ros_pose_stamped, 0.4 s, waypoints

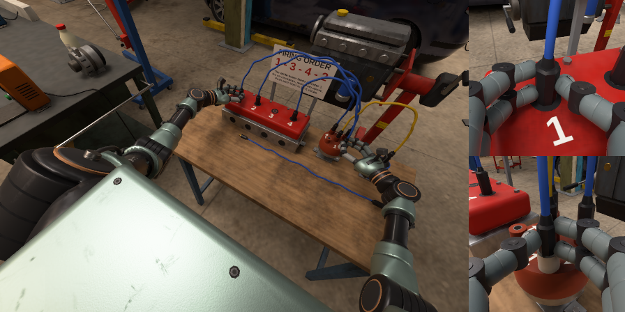R 704 -68 141, 64 76 -14, 77 -64 0, 9, tips 0 -13 144, 12 13 146, -12 13 146. L 728 420 146, 90 -32 -29, -34 -94 -1, 13, tips 0 15 144, 12 -15 147, -12 -14 146. Base. Camera 103 38 696, 48 31 -82, 55 -83 0
right_pose: {position: {x: 0.7042, y: -0.0683, z: 0.1413}, orientation: {x: -0.684, y: -0.318, z: -0.595, w: 0.278}}
right_gripper: {position: 0.0088}
right_thumb: {thumb_x: 0.0000, thumb_y: -0.0128, thumb_z: 0.1441}
right_index: {index_x: 0.0115, index_y: 0.0135, index_z: 0.1464}
right_middle: {middle_x: -0.0115, middle_y: 0.0128, middle_z: 0.1455}
left_pose: {position: {x: 0.7275, y: 0.4203, z: 0.1458}, orientation: {x: 0.791, y: -0.139, z: 0.587, w: 0.100}}
left_gripper: {position: 0.0128}
left_thumb: {thumb_x: 0.0000, thumb_y: 0.0151, thumb_z: 0.1441}
left_index: {index_x: 0.0115, index_y: -0.0152, index_z: 0.1466}
left_middle: {middle_x: -0.0115, middle_y: -0.0143, middle_z: 0.1459}
base: {forward: 0.0000, left: 0.0000, turn_left: 0.000}

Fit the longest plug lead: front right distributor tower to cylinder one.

right_pose: {position: {x: 0.7043, y: -0.0682, z: 0.1358}, orientation: {x: -0.696, y: -0.317, z: -0.581, w: 0.279}}
right_gripper: {position: 0.0000}
right_thumb: {thumb_x: 0.0000, thumb_y: 0.0211, thumb_z: 0.1221}
right_index: {index_x: 0.0115, index_y: -0.0166, index_z: 0.1303}
right_middle: {middle_x: -0.0115, middle_y: -0.0143, middle_z: 0.1316}
left_pose: {position: {x: 0.7279, y: 0.4205, z: 0.1429}, orientation: {x: 0.798, y: -0.138, z: 0.577, w: 0.103}}
left_gripper: {position: 0.0000}
left_thumb: {thumb_x: 0.0000, thumb_y: -0.0191, thumb_z: 0.1217}
left_index: {index_x: 0.0115, index_y: 0.0151, index_z: 0.1306}
left_middle: {middle_x: -0.0115, middle_y: 0.0139, middle_z: 0.1315}
base: {forward: 0.0000, left: -0.0001, turn_left: 0.000}
